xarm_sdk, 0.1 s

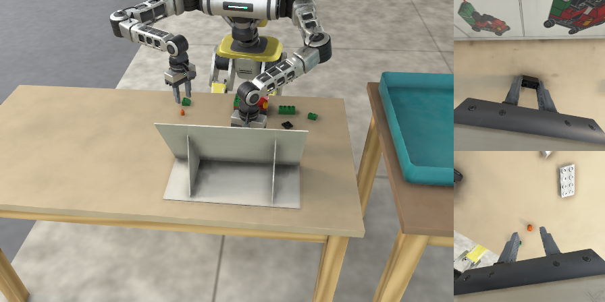R 409 -141 92, 0 0 -100, 88 -47 0, 42. L 534 139 18, -1 0 -100, -10 -99 0, 30. Base. Camera 1622 380 948, -73 -21 -65, -26 97 -3
right.set_servo_cartesian([408.8, -140.5, 92.1, 179.9, -0.1, 61.8])
right.set_gripper_position(327)
left.set_servo_cartesian([533.6, 138.6, 17.5, 179.8, 0.3, -5.8])
left.set_gripper_position(235)
base.move(0.0, 0.0, 0.0)

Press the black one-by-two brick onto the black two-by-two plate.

right.set_servo_cartesian([408.8, -140.5, 91.9, 180.0, -0.1, 61.8])
left.set_servo_cartesian([526.6, 137.1, 29.5, 179.8, 0.3, -9.5])
left.set_gripper_position(10)
base.move(0.0, 0.1, 0.0)
